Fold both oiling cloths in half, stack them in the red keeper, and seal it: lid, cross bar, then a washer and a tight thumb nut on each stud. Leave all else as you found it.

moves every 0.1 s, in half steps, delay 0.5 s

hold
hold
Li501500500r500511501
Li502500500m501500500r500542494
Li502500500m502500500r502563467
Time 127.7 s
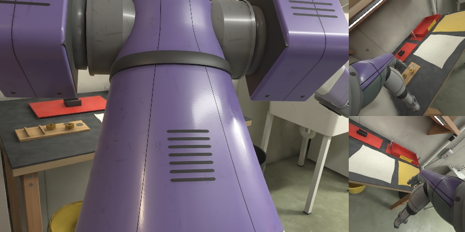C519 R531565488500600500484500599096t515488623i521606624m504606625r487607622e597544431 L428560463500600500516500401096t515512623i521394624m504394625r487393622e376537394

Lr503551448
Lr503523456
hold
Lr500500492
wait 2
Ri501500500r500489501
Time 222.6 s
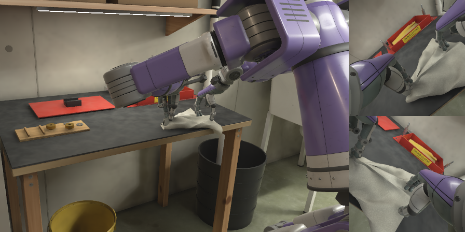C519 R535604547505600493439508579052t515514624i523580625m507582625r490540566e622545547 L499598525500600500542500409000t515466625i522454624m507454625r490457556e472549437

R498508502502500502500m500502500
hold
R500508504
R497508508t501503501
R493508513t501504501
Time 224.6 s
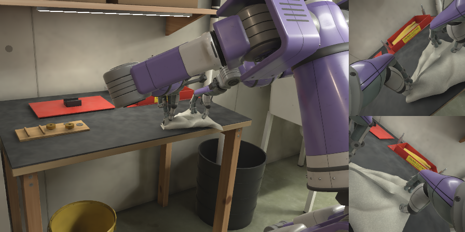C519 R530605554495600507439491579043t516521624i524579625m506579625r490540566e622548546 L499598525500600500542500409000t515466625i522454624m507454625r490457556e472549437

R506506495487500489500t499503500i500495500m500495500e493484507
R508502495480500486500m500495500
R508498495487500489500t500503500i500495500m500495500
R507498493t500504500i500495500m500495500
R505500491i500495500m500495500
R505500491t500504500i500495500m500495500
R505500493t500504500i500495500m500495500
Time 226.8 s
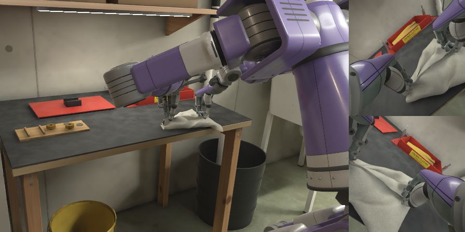C519 R533604550503600497439504579002t515537625i524554626m506553626r490540566e621545547 L499598525500600500542500409000t515466625i522454624m507454625r490457556e472549436

R500498498r500500497
R500494500t502524490m497487493r500500497
R500488500
R500482500r500500497
R500480500
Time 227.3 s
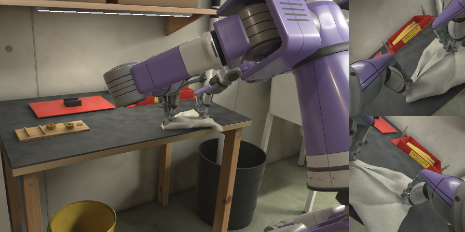C519 R533604550502600497439504579000t515539626i524550626m506551627r490540565e621545547 L499598525500600500542500409000t515466625i522454624m507454625r490457556e472549436

R500480502r500501497
R500488502r500501497
hold
Rr500501498
hold
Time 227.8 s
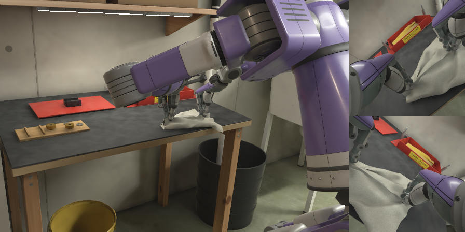C519 R533602550503600497439504579000t515540625i525549625m503548626r490540560e621544548 L499598525500600500542500409000t515466625i522454624m507454625r490457556e472549436

R500496500r500502499 L500496500
R500482500502498502500 L500484502502500500500
R500470500504498504500 L498472504504498502500
R502464500507500505500e507482507 L498464504
R502466500507500505500 L498464504504498502500
R500466500504498504500 L498466504504498504500
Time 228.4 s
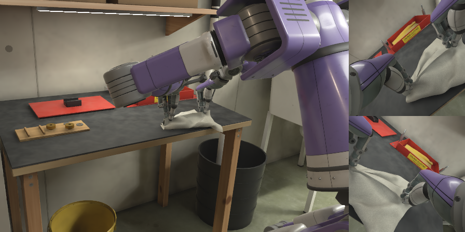C519 R533599550503600497439504579000t515541625i525549625m503548626r490542556e621543548 L499598525500600500542500409000t515466625i522454624m507454625r490457556e472549436

R500464502504498504500 L498466504504498504500e495484507
R500464504506500503500 L497466506504498502500
R496464504507500505500 L495464509504498502500
R495464507 L495464509504498502500
R495464509504500504500 L493464511504500502500
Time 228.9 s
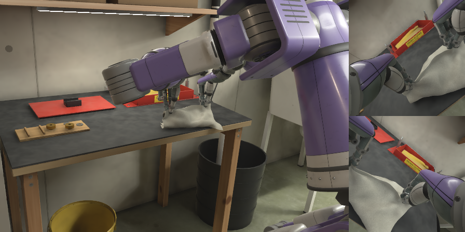C519 R533591550499600501438498578000t515541625i525549625m503548626r490544555e623540549 L499591526499600503543503410000t515466625i522454624m507454625r490457556e471547437

R493462511504500504500 L491464513504500504500
R493462513504500504500 L491464515504500504500
R493464513504500504500 L491466515506500501500
R493468513504500504500e499480506 L491470513504500502500
R495482507 L495482507502500502500
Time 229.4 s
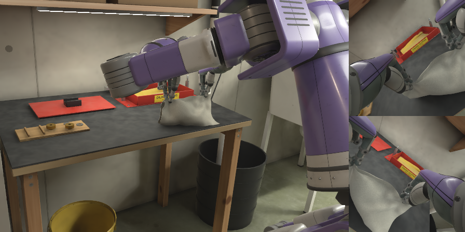C519 R532582552495600506438492578000t515541625i525549625m503548626r490544555e623536550 L498581528497600507545508411000t515466625i522454624m507454625r490457556e470543439

R498494502
L500498500
L500500500
hold
hold
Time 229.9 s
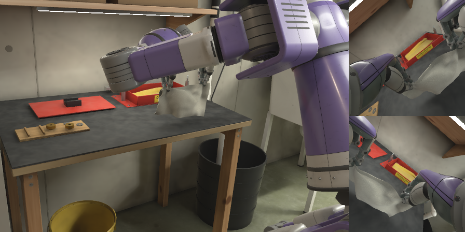C519 R530572555492599510438487577000t515541625i525549625m503548626r490544555e623532552 L495572532494599511545513411000t515466625i522454624m507454625r490457556e469540441

hold
hold
hold
hold
hold
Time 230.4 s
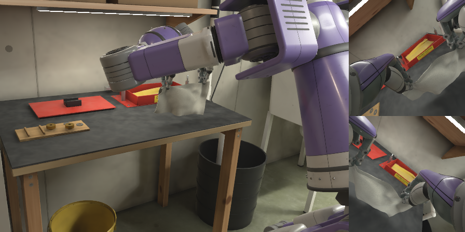C519 R530571555492599510438487577000t515541625i525549625m503548626r490544555e623531552 L495571532494599512545513412000t515466625i522454624m507454625r490457556e469540441

hold
hold
hold
hold
hold
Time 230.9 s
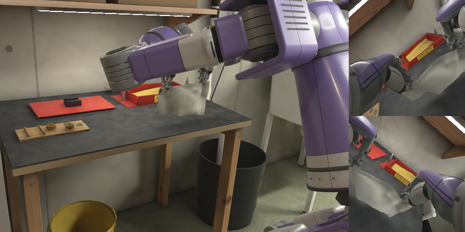C519 R530571555492599510438487577000t515541625i525549625m503548626r490544555e623531552 L495571532494599512545513412000t515466625i522454624m507454625r490457556e469540441

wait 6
B501500500
B508500500
B521500501
B536500501
B548501501
B554501501
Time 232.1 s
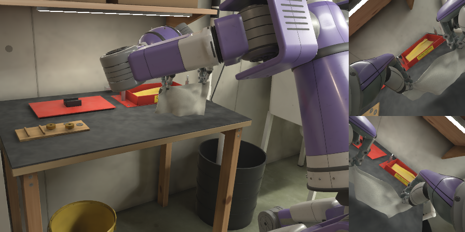C519 R530571555492599510438487577000t515541625i525549625m503548626r490544555e623531552 L495571532494599512545513412000t515466625i522454624m507454625r490457556e469540441

B552500501
B546500501
B533500501
B518500501
hold
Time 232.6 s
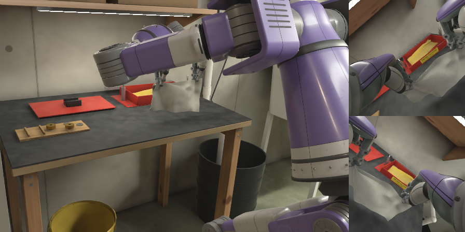C519 R522571567491599511438486577000t515541625i525549625m503548626r490544555e615531564 L487571544494599512545514412000t515466625i522454624m507454625r490457556e461540453

hold
hold
hold
hold
hold
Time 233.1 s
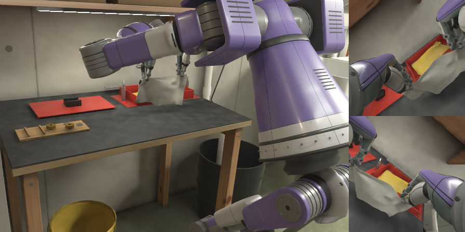C519 R509571586492599510437487577000t515541625i525549625m503548626r490544555e602531582 L474571563494599511545513412000t515466625i522454624m507454625r490457556e449540470

hold
hold
hold
hold
hold
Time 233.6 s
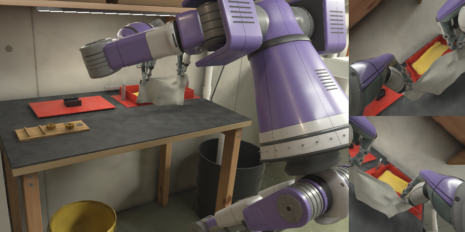C519 R510571585492599510437487577000t515541625i525549625m503548626r490544555e603531582 L475571561494599512545513412000t515466625i522454624m507454625r490457556e450540470

hold
hold
hold
hold
hold
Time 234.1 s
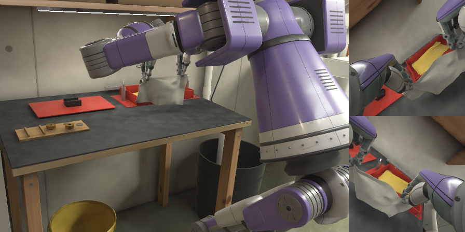C519 R510571585492599510437487577000t515541625i525549625m503548626r490544555e603531582 L475571561494599512545513412000t515466625i522454624m507454625r490457556e450540470

R512502517504500504500 L510502519504500502500
R526504536509502507500 L522504536509498505500
R531504545509502509500 L525504544511498507500
R527504545511502509500 L523504544511498507500
R517506545511502507500 L514504543511500505500
